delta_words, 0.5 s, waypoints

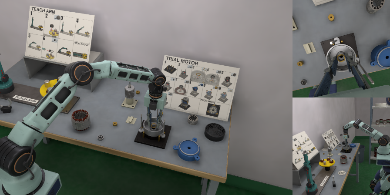R 70 971 1004, 1 100 0, 96 -1 -28, 30. Base. Camera 1057, 2 63 78, 100 -3 0

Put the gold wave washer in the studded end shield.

R down 10 tipaway 0 close 6
